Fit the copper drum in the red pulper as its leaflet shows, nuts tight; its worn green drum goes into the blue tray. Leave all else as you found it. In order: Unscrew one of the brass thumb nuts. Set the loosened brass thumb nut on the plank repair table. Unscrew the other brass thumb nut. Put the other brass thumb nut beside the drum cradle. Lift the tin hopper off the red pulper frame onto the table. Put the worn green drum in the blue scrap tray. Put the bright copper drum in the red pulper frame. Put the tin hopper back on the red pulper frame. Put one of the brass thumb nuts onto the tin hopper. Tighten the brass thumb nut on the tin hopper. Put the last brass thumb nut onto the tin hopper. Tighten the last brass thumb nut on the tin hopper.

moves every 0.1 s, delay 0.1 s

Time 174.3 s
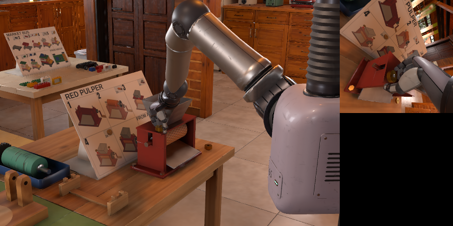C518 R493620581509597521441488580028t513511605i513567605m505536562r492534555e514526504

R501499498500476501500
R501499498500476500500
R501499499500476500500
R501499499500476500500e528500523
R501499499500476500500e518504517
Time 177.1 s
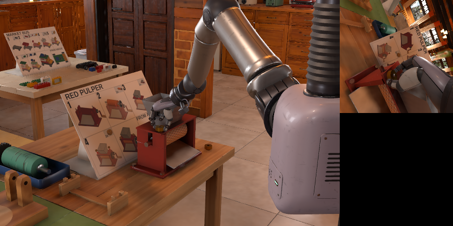C518 R493620581495598521406488532011t513523604i513558605m505536558r492534552e531524519

Rm500500497r500500498
hold
Rt504532485m500500498r500500498
R500499499501501500500
R500499499501508500500m500501498r500501498
R499499499500516500500
R499499499500522500500
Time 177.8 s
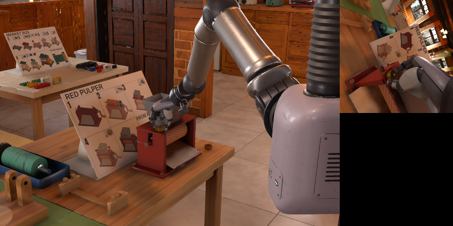C518 R493621580496597522407488536012t512523604i513557605m506537554r492535549e530524518

R499499499500525500500
R499499499500526500500r500501499
R499499499500526500500
R500499499500526500500
R500499499501526500500
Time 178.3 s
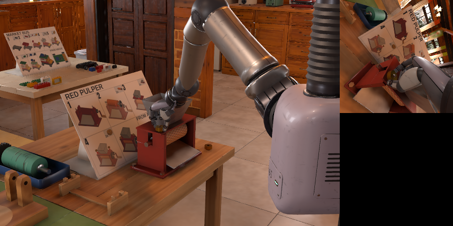C518 R492620580504598522424488564012t511522604i513556605m506537553r492536547e520524509

R500499500501526500500
R500499500501526500500t507533485
R500499500500526500500
R500499500500526500500
R500499500500526500500
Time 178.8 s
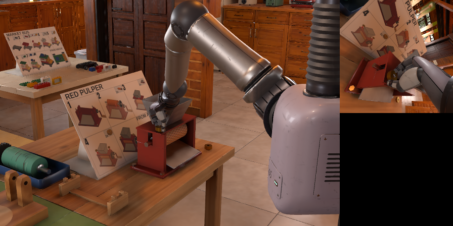C518 R492620580511597519451488587012t511522604i513556605m506537553r492536547e510528500

R500499500500527500500
R500499500500527500500
R500499500500527500500
R500499500501526500500t509534485i505470486
R501499500501526500500
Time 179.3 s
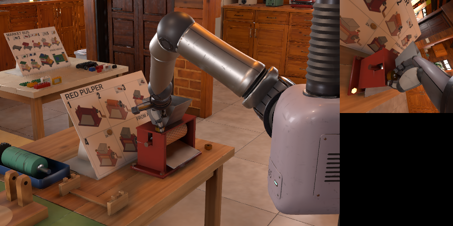C518 R492621581517598515482489598012t509522604i513556605m506537553r492536547e504533495

R501499500501526500500
R501499500500526500500
R501499500500526500500t511534484
R501499500500525500500
R501498499500519500500
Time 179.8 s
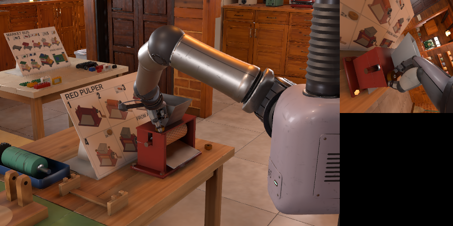C518 R492621581521597508516488598012t508522604i514555605m506537553r492536547e499540493

Rt514534484
hold
hold
Rt516534483
hold
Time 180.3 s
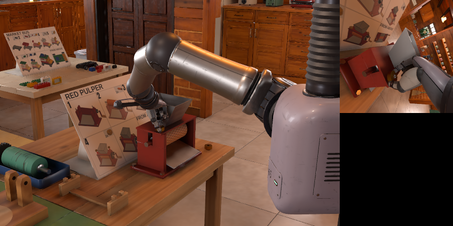C518 R492621581522597505532488594011t507523604i514555605m506537553r492536547e498544493

Rt513527490i502478491
Rt504510498i500492498
Rt499499500i501500500
Rt499498500i501502500
Rt500497500i501503500
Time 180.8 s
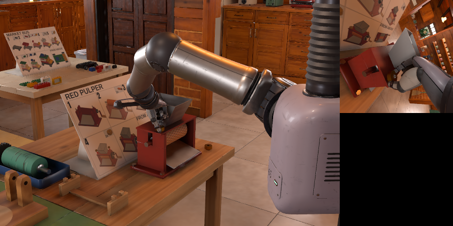C518 R492620581522597505532488594014t506521604i514557605m506537553r492536547e498543493

R501499499t500496500i500503500
Rt503489500i500511500m500499504r500499504
Rt504491500i499511500m500500505
Rt505494500i499506500m500500506r500499504
Rm500500505r500499504
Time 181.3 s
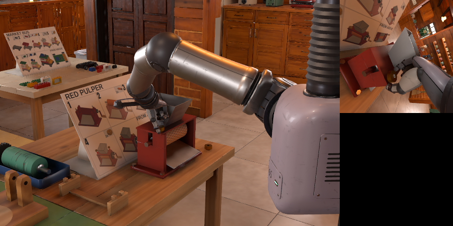C518 R492620581522597505532488594029t509511604i514568605m506537557r492535551e498544494

Rt502500500m500500504r500499504
hold
Rm500500502r500500502
Rt501500500
R500497499
R499490498
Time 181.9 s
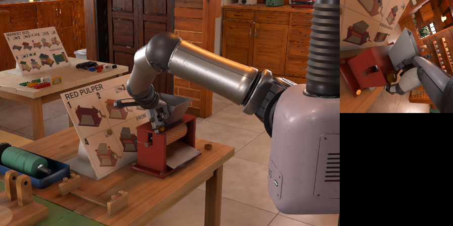C518 R492620581522597505532488594029t512511604i513568605m506537562r492534555e498544494

R496480498e505487499
R494469497
R493461497
R492457497
R492454497
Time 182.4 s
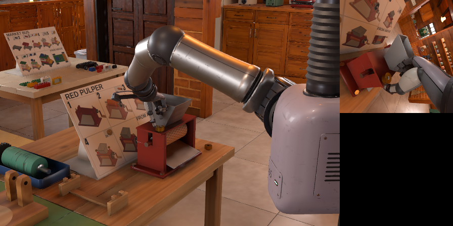C518 R490611580522597505532488594029t513511604i513568605m506537562r492534555e501537492

R494451498
R497449499
R500450499
R501454499
R501467499
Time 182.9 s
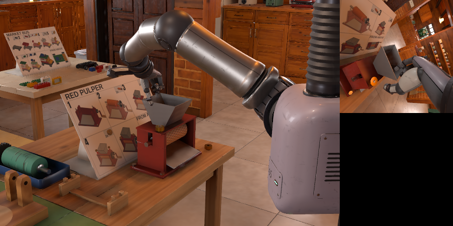C518 R488593580522597505532488594029t513511604i513568605m506537562r492534555e505529490

hold
hold
hold
hold
B500499499
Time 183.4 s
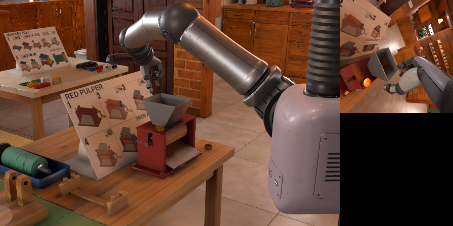C518 R488586580522597505532488594029t513511604i513568605m506537562r492534555e506527490

B499494493
B497483481
B495470468
B493459455
B491449444
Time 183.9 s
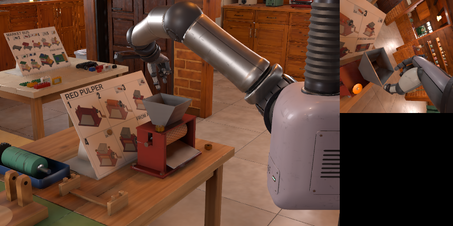C518 R499586593523597504538488592029t513511604i513568605m506537562r492534555e513527508

R502500501 B489442436
B488437430
B487435427
B487435428
B487438431
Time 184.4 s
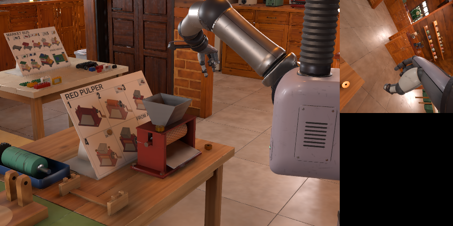C518 R548587641523597498560488579029t513511604i513568605m506537562r492534555e541527555

B489443437
B491451445
B493461456
B495472468
B497484482
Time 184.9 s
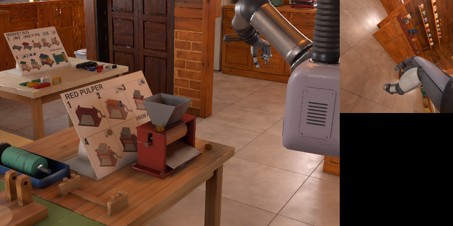C518 R596587670521597493574489566029t513511604i513568605m506537562r492534555e568527583

hold
hold
hold
hold
hold
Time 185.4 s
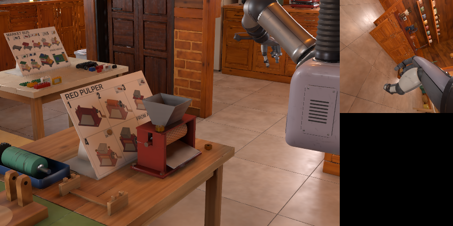C518 R600586671522597493576488564029t513511604i513568605m506537562r492534555e570527585

hold
hold
hold
R491508492501495501500
R482518486502490503500
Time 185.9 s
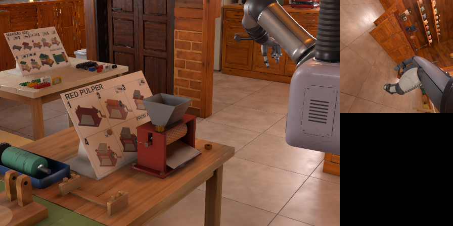C518 R600586671521597493576488564029t513511604i513568605m506537562r492534555e569527584

R470528478503484505500
R463534473504481506500
R460538470504479507500
R459540469504478507500
R458541469503477507500
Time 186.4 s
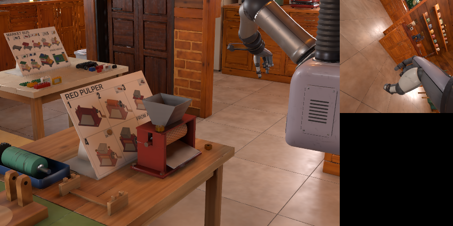C518 R588599663516599501560489579029t513511604i513568605m506537562r492534555e563524574

R458541469503477508500
R458541469502477508500
R458541469502478508500
R458541469501478508500
R458541469500477509500
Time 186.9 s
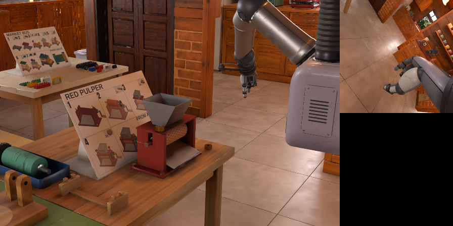C518 R571615652504600508534491594029t513511604i513568605m506537562r492534555e557526568

R457541469500477509500
R458541469500477509500
R458541470499478508500
R459540471499478508500
R462537473498480508500e490522507
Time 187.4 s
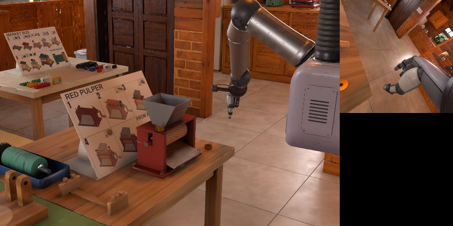C518 R553632641491599507505493600029t513511604i513568605m506537562r492534555e553532569

R466533476498482507500e490522506
R472527480498485506500e492519505
R478521484499488505500e495515506
R487513489
R493506494
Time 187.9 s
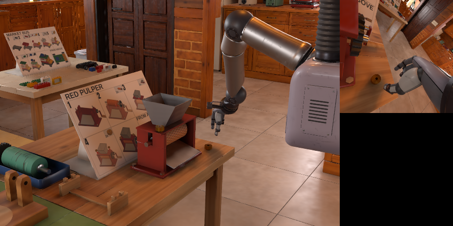C518 R541644632481598502483495598029t513511604i513568605m506537562r492534555e550539571

hold
hold
hold
hold
R498509500
R496520500500499500500
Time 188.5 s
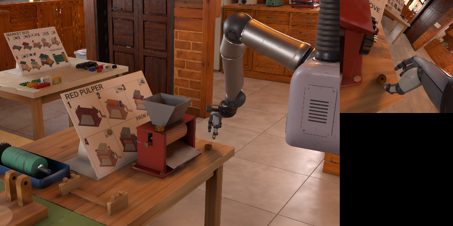C518 R540645632480598502481495598029t513511604i513568605m506537562r492534555e550540571

R495528500
R494530500
R495527500
R496523499
R497515499
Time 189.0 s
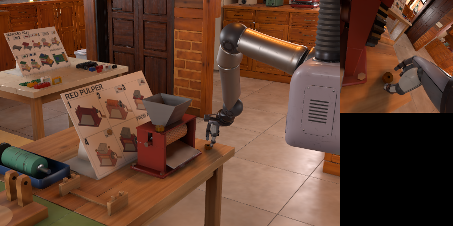C518 R538655632480598501480495598029t513511604i513568605m506537562r492534555e547550573

hold
hold
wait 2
Rt500504500i500496500
Rt500505500i500495500
hold
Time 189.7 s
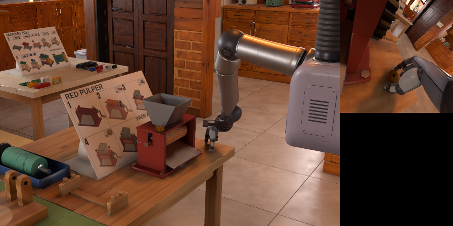C518 R537658632480598501480495598028t513511604i513567605m506537562r492534555e547553574

Rt500504500i500496500
Rt500504500i500496500
Ri500496500
Rt500503500i500496500
Rt500504500i500496500
Ri500496500
Rt500499500i499500500
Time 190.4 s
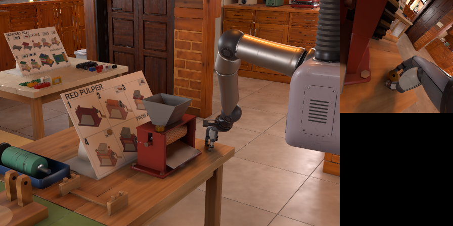C518 R537658632480598501480495598016t513519604i513559605m506537562r492534555e547553573

Rt500507498i500493498m500500499r500500499
Rt501514497i502485496m500500497r500500497
Rt502520495i503481494
Rt501518495m500500497
Rt501519494i502482494m500500497r500500498
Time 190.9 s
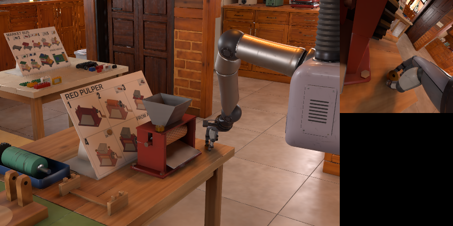C518 R537658632480598501480495598013t513521604i513557605m506537560r492534553e547553574

Rr500500498
Ri503481494m500500497r500500498
Rr500500498
hold
R500497499m500500498r500500498
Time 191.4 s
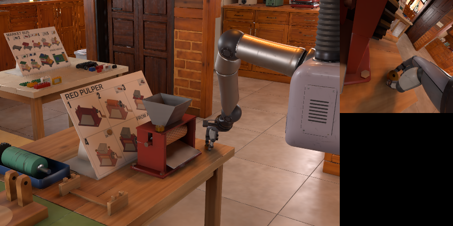C518 R537658632480598501481495598013t513521604i513557605m506537556r492534550e547553573

R500487499
R500475499
R500459499500498500500m500501498r500501499
R499446499500496500500
R499437499500494500500
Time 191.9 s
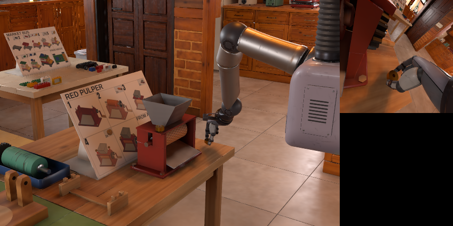C518 R537648632480598501479495598013t513521604i513557605m506538553r492535548e550543573

R498431499500492500500e532439493
R496430498500490500500r500501499e540440494
R493430498500487500500e549442497
R489433497500483500500
R485438497500479500500
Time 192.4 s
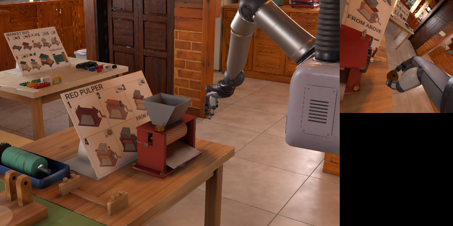C518 R534622632480598498465495594013t513521604i513557605m506538553r492536547e565520571

R481452497500477499500
R478468497500475500500
R476483497500475500500
R475492497500475500500
R474496497500475500500
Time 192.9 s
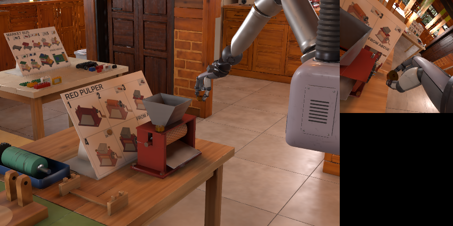C518 R526610631483598492437496577013t513521604i513557605m506538553r492536547e588514583

R474497496500475501500
R474497497500475501500
R475498498500475501500
R475498498500475501500
R476498498500476501500
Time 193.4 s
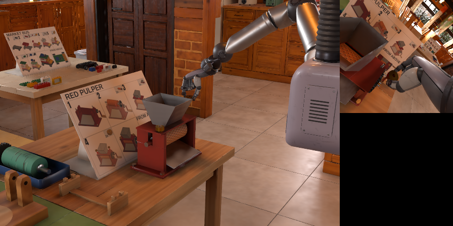C518 R516609629487598486414496551013t513521604i513557605m506538553r492536547e604533602

R477498498500476501500
R477498498500476501500
R478499498500475501500
R479501497500475501500
R483503497500475501500
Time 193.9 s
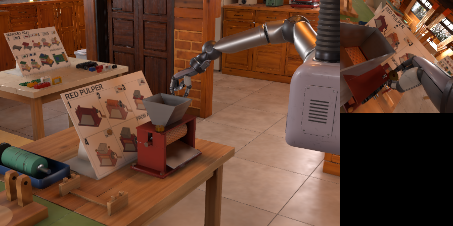C518 R507609629492598482402496521013t513521604i513557605m506538553r492536547e601548609

R486504496500476501500
R491503497500482501500
hold
hold
hold
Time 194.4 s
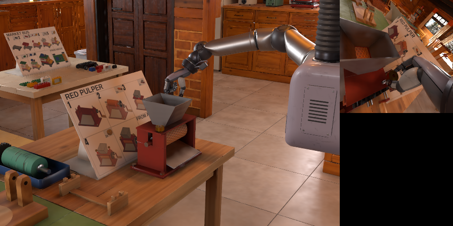C518 R503611629495598480400495498013t513521604i513557605m506538553r492536547e594553609

hold
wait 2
R501502498
R501504498
R502506498
R502506499t500518495
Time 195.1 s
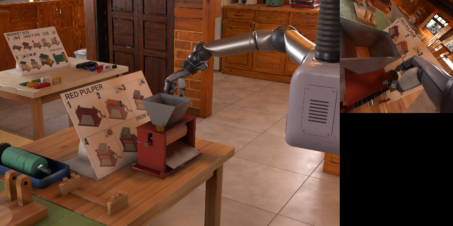C518 R504612628495598480400495498013t513521604i513557605m506538553r492536547e594554609

R502506499
R501506499
R501506498
R500506498
R500505498
